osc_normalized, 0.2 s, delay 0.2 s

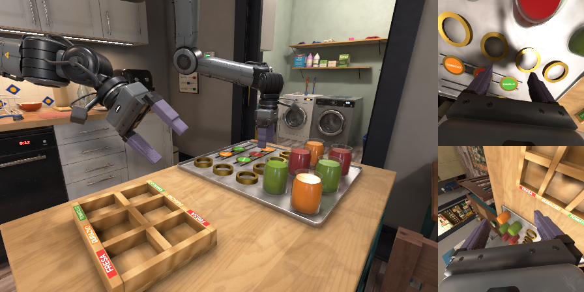R 382 26 198, 48 54 -69, -61 -37 -71, 94. L 221 452 100, 0 1 -100, 48 -88 -1, 76. Base. Camera 809 -110 330, -81 50 -30, 52 86 1

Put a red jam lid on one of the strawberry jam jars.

[-0.076, 0.086, -0.036, -0.151, -0.454, 0.280, -1.00, -0.176, 0.080, -0.100, 0.004, 0.003, -0.631, -0.62, 0.000, 0.000, 0.000]
